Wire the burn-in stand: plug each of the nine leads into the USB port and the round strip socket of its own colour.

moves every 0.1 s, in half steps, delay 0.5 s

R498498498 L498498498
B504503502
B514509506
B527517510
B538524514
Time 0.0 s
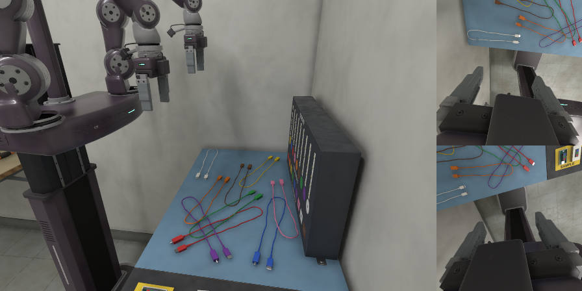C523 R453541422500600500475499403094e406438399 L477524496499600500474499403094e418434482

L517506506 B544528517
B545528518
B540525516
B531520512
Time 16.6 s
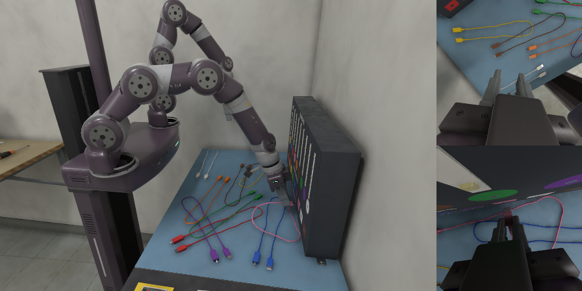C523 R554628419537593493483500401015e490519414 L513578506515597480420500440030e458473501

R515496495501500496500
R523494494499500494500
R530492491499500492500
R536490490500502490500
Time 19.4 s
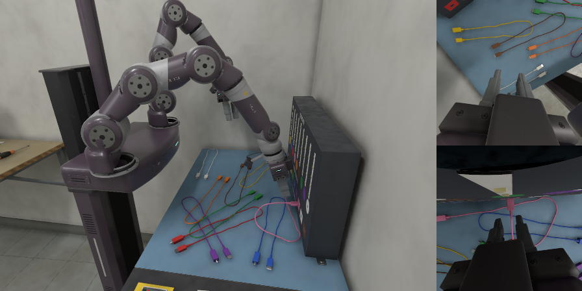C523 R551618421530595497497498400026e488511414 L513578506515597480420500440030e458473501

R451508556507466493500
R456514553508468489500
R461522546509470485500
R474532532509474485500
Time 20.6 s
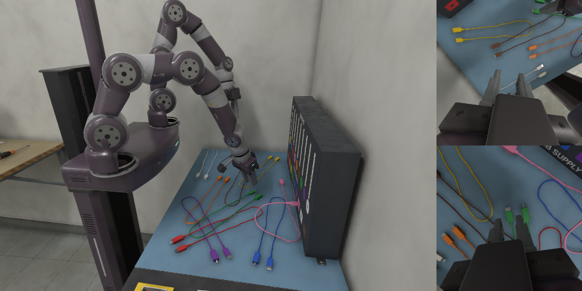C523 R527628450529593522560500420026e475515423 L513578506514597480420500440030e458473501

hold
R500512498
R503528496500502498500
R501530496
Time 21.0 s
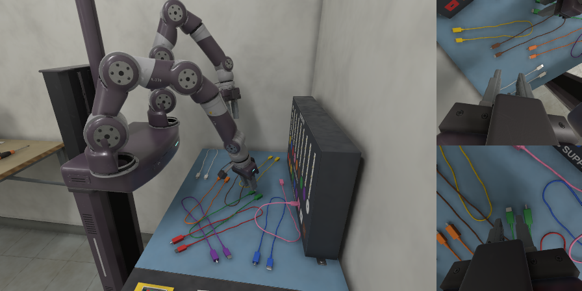C523 R527631451528593524564500423026e474520422 L513578506515597480420500440030e458473501

R498522498
R498516500
R498512500
hold
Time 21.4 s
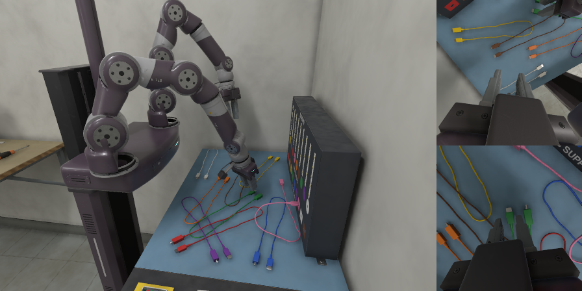C523 R527634451529593524564500423026e475523422 L513578506515597480420500440030e458473501

R498502500
hold
R498502500500500500474
hold
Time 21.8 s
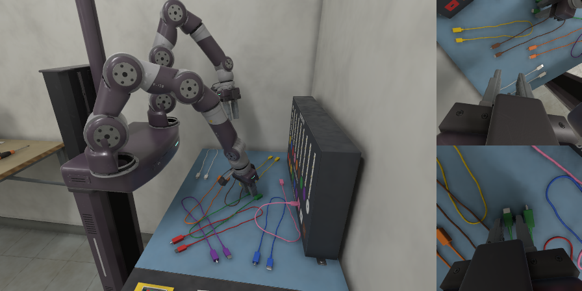C523 R528639450529593523564499423026e475527422 L513578506515597480420500440030e458473501

hold
hold
hold
hold
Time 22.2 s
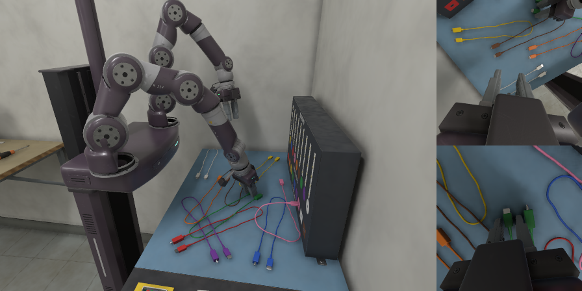C523 R528639450529593524564499423025e475527422 L513578506515597480420500440030e458473501

R498484498500502502500
R498468498499504506500
R498460500494508511500
R496462501491514517500
R487462504488518520500
R476464508486520522500
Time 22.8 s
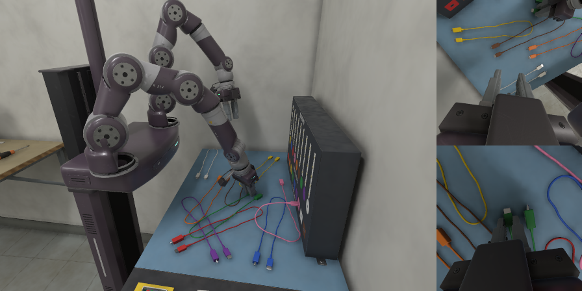C523 R527639450529593523563500423015e475527422 L513578506515597480420500440030e458473501

R481470517482522521500
R500476524480522521500
R525484531481526517500
R548492537485530505500
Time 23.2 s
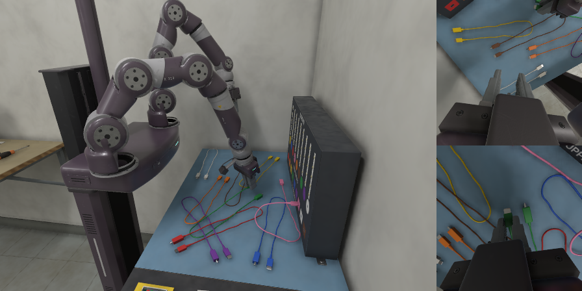C523 R527630451521596517557502418015e481516426 L513578506515597481420500440030e458473501

R563496536489532496500
R565496532492534490500
R563498525497532485500
R553498520504526476500
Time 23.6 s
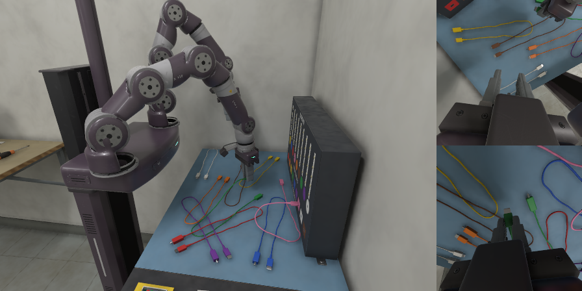C523 R526624456507600502542498409015e484511433 L513578506515597481420500440030e458473501

R549498511509522471500
R546498504511522472500
R544500502511522472500
R539504499510518475500
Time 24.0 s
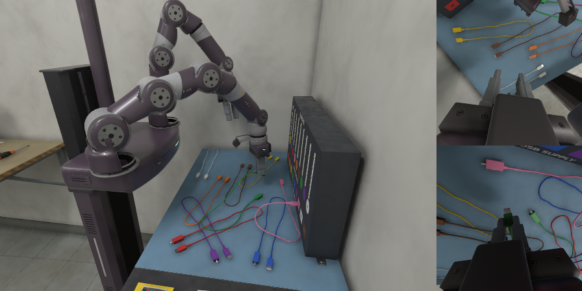C523 R540624464509599491518489402015e487522439 L513578506515597480420500440030e458473501

R535506498507516481500
R529508495504514487500
R523508494504512491500
R515508495503508496500
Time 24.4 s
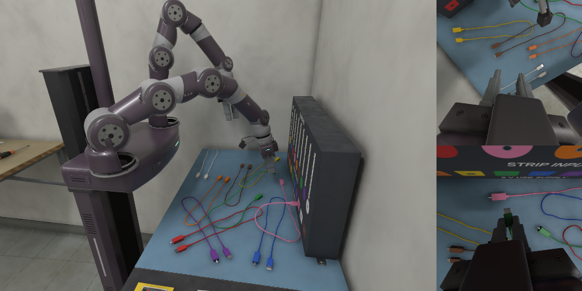C523 R551624466526596493498493400015e488526441 L513578506515597480420500440030e458473501

R511504498
hold
hold
hold
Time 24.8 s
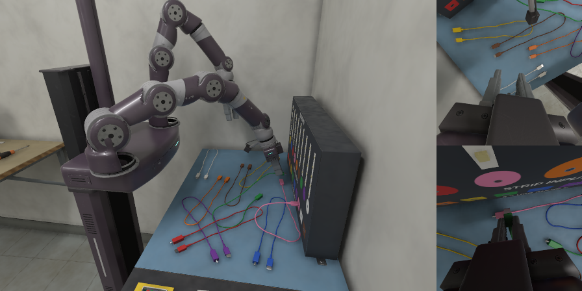C523 R559626465537593493486499401015e489530440 L513578506515597480420500440030e458473501

R503500496
R507500493500502500500
R507500493
R507498497
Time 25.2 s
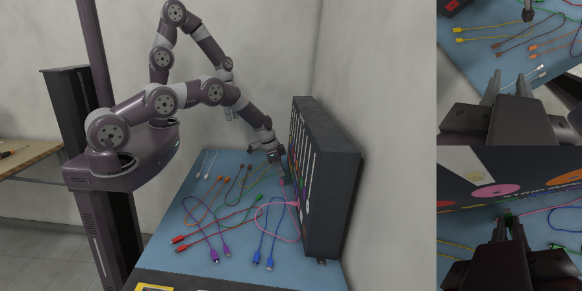C523 R561627465538592493483500401015e490533440 L513578506515597480420500440030e458473501

R509498497
R511498498
R509498497
R509496495
R515494495501500496500
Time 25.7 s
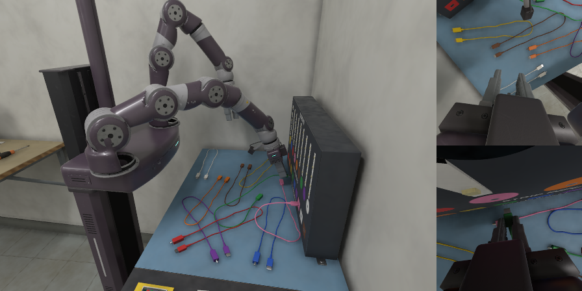C523 R563628464537592493482499402015e491535440 L513578506515597480420500440030e458473501

R523492494499500494500
R530492491498500489500
R536490490498500487500
R536490490
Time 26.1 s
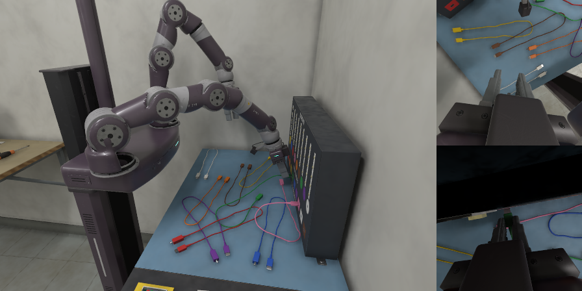C523 R565628464537592493482499402015e492537439 L513578506515597480420500440030e458473501

R530490493
R515492495501500494500
R505496497502500498500
R500496498
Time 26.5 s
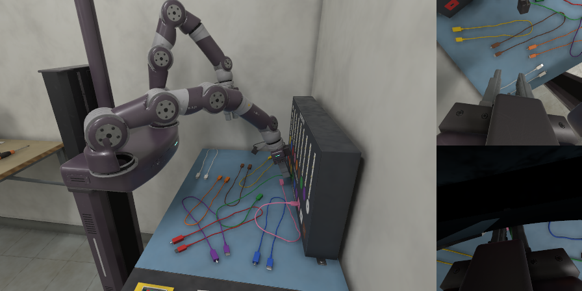C523 R566628464538592492483499401015e493539439 L512577506515597480420500440030e458473501

R496496497500500500500
hold
hold
hold
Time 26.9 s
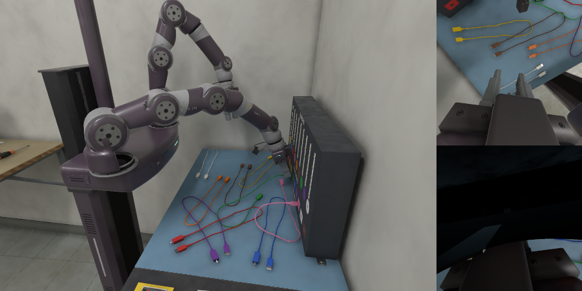C523 R567628464538592493483499401015e493539439 L513577506515597480420500440030e458473501

R496498497500500500511
hold
hold
hold
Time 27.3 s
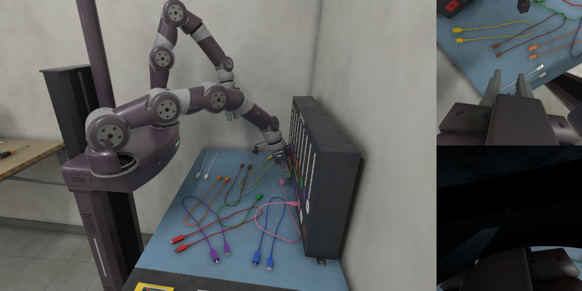C523 R567628464537592493483500401015e493538439 L514578506514597480420500440030e458473501

R494490499
R486476500
R477462502498492502500
R469454501497480508500
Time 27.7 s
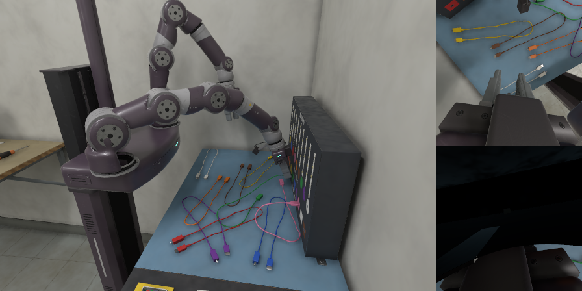C523 R567628464537592493483500401026e493538439 L513578506515597480420500440030e458473501

R465460494496474513500
R459478480495472517500
R455490470495470519500
R450496463497470518500
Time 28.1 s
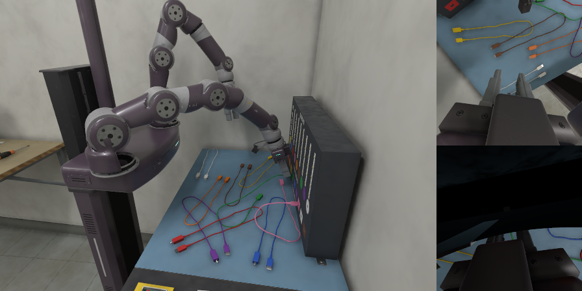C523 R566626464538592493483500401026e492535439 L513578506515597480420500440030e458473501

R446500460502468513500
R443500455505466507500
R441500455506466501500
R443504457509466497500
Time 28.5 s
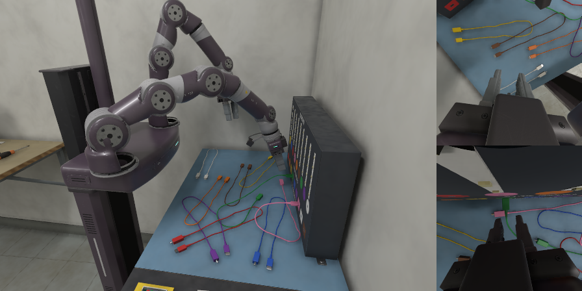C523 R558618462531595496501496400026e490524437 L513578506515597480420500440030e458473501

R449512465509468494500
R457518470510470490500
R466524476508472487500
R477532480506476489500
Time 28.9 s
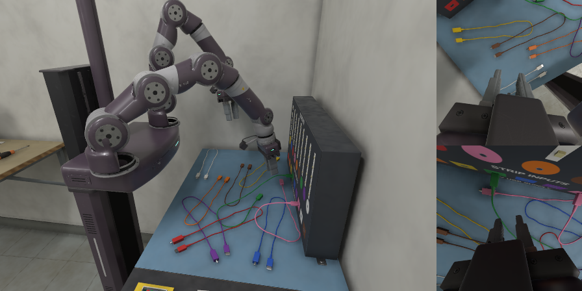C523 R546618453522597504528498404026e486511428 L513578506514597480420500440030e458473501

R486536487504478489500
R489534494503480492500
R492528497501486496500
R496522499500492500500
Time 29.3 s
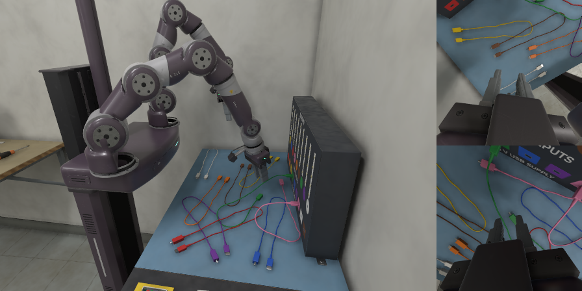C523 R536620446525596515548502412026e484507423 L513578506515597480420500440030e458473501

R496514499500496500500
R496506499500498500500
hold
hold
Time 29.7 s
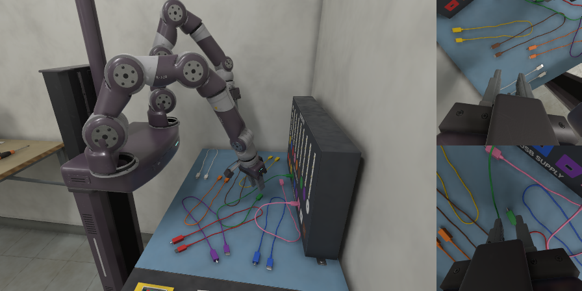C523 R533628443529593523562500421026e479516418 L513578506515597480420500440030e458473501

R498498498
R500498498500498500500
R501500496500492500500
R503502494500488500500
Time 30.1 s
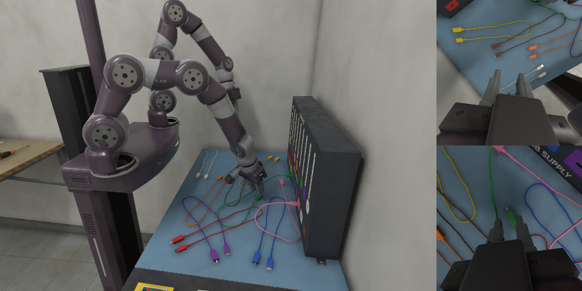C523 R533632443528593524565500424026e479519418 L513578506515597480420500440030e458473501

R503502494500486500500
R501504494500484498500
R501506496500484498500
R500506498500484500500
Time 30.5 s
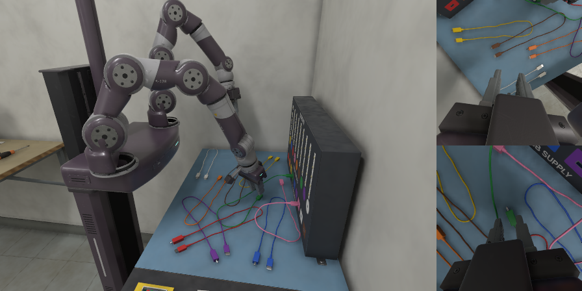C523 R533632443528593525566500425026e480520417 L513578506515597480420500440030e458473501

R498506498500486500500
R498506498500488500500
R498508500500488500500
R498512500500492500500
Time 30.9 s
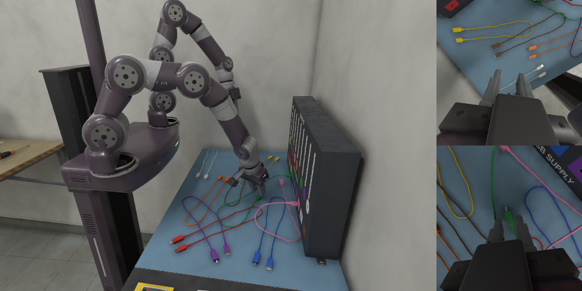C523 R534633442526593527573500432026e480521416 L513578506515597480420500440030e458473501

R498516500
R498518500
R498514498
R498508498
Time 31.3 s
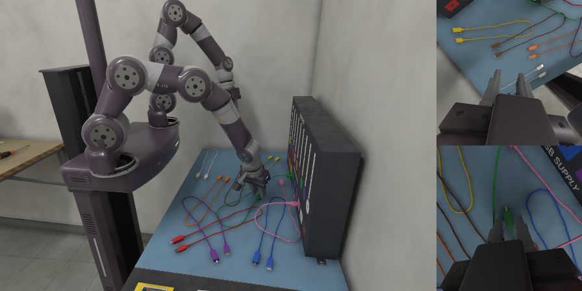C523 R534634442522593530580500440026e482524415 L513578506515597480420500440030e458473501

hold
hold
R498500500500500500474
hold
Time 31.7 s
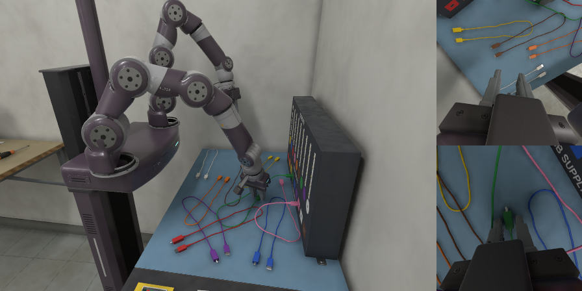C523 R534638442521593531582500443026e483527415 L513578506515597480420500440030e458473501

hold
hold
hold
hold
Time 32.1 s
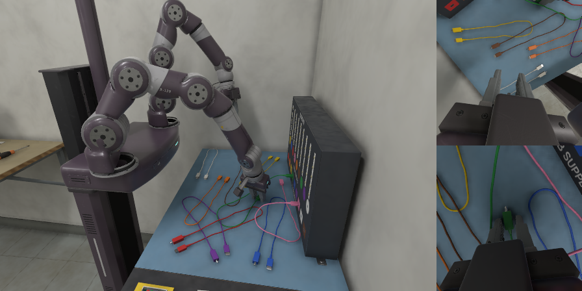C523 R534639442521593531582500443026e483528415 L513578506515597480420500440030e458473501

R498484500
R498466500500504502500
R498454498497516506500
R499452496496528509500
R502452490494532513500
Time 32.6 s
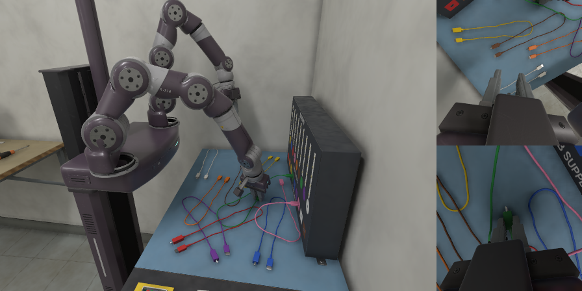C523 R534639442521593531582500443015e483528415 L513578506515597480420500440030e458473501

R507456483494534513500
R513460474494536513500
R514462468492534513500
R514464466492536509500
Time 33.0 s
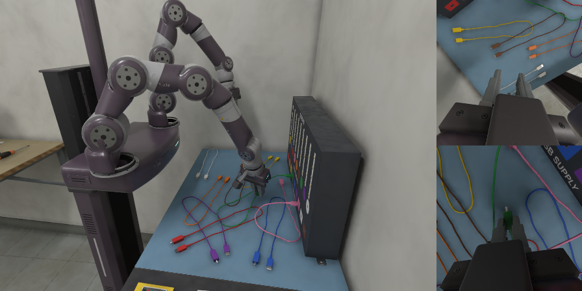C523 R534632442521594528577501436015e482522415 L513578506515597480420500440030e458473501

R517464464493538503500
R518464465494538497500
R517464464497536493500
R517464464498536489500
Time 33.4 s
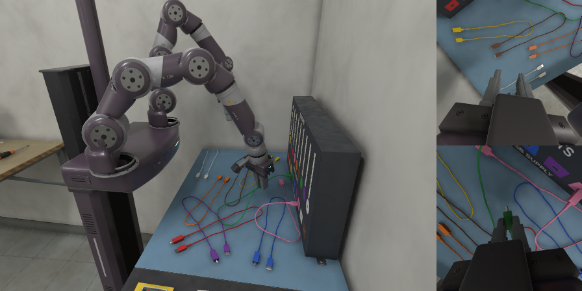C523 R537623438518597518558505419015e484512416 L513578506515597480420500440030e458473501

R516464466498536487500
R516464468500536486500
R518468469501534484500
R519476473500532486500
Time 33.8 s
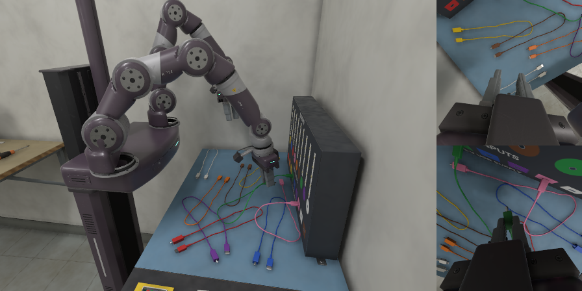C523 R541615430521597509533502406015e484507415 L513578506515597480420500440030e458473501

R522486478500528490500
R521496485499524494500
R520504491501518496500
R517508495501512496500
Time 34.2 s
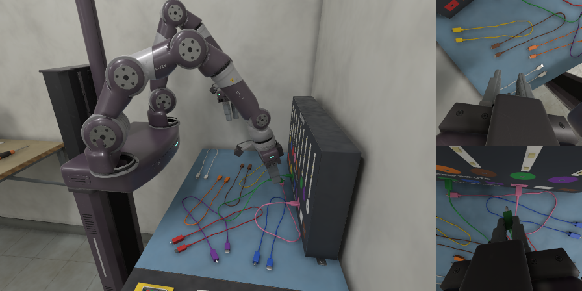C523 R546607423533594501504500400015e479501412 L513578506515597480420500440030e458473501

R511506498500506498500
R504500499500502500500
hold
hold
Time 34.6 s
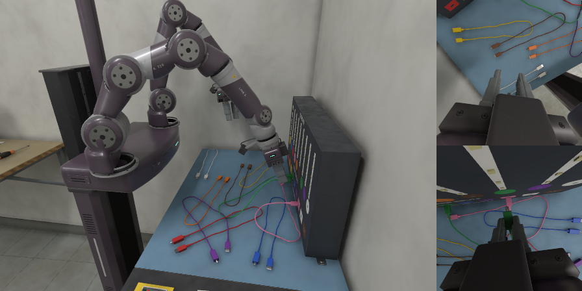C523 R550605419537593495487500401015e479502412 L513578506515597480420500440030e458473501

hold
R502500500
R508500501500500502500
R513498498
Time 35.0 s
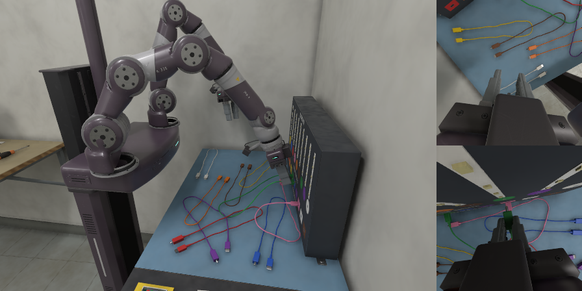C523 R553607419538592493483500401015e481505413 L513578506515597480420500440030e458473501

R513498496
R511498496
R511498496500500498500
R515496495501500496500
R523492494499502494500
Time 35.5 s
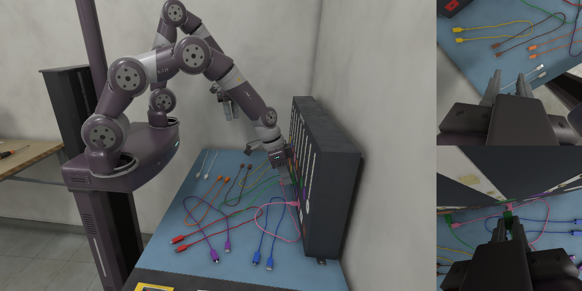C523 R554607419537593493483500401015e482505413 L513578506515597480420500440030e458473501

R532492491497502491500
R536492492498500489500
R534490492
R526490492
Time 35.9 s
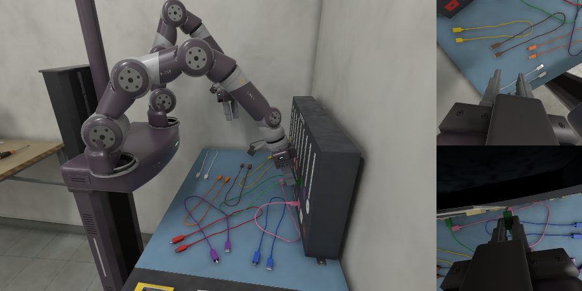C523 R556607419537593493483500401015e484507412 L513577506515597480420500440030e458473501

R517492495501500494500 L505500497
R507494497502500498500
R500496498
R498496498500500498500
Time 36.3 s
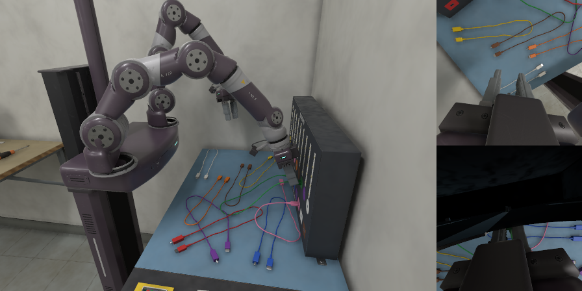C523 R558607418538592492483499402015e485509413 L512577506515597480420500440030e458473501

R496496497
hold
hold
R498496498500500500511
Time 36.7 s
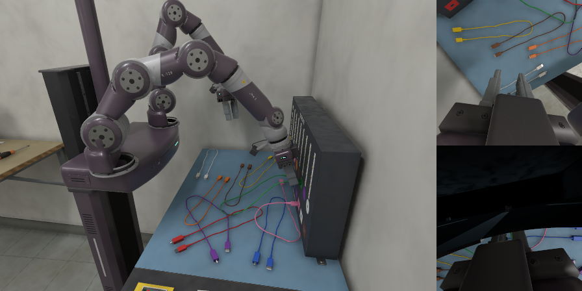C523 R558607418537593493483500401015e485508412 L513578506515597480420500440030e458473501

hold
hold
hold
R492490501
R484476501
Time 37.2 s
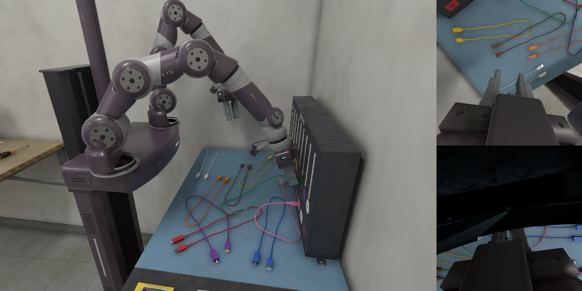C523 R558607418537592493483500401015e484507412 L513578506515597480420500440030e458473501

R477460506498490502500
R474450512495476503500
R481454529495468505500
R493468550495464505500
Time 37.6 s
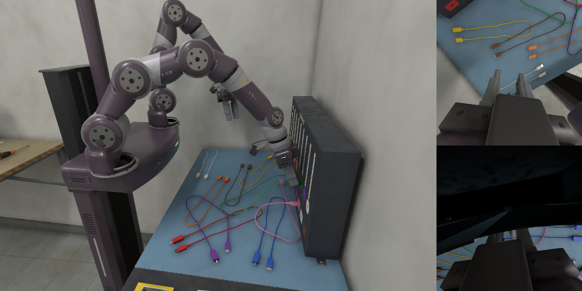C523 R558607418537593493483500401026e484507412 L513578506515597480420500440030e458473501

R503482563495462505500
R504490568495462505500
R506494568493464505500
R506496568493464503500
